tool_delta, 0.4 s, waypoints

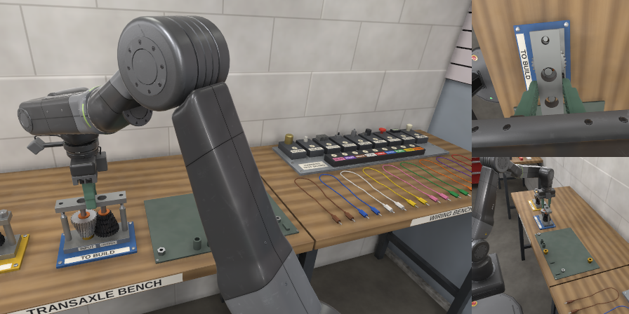R -314 440 617, 0 100 0, -35 0 94, 33. Base. Camera 564, 3 45 89, 100 -6 0

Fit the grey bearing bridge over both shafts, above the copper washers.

R501500508500500500467 B500500500
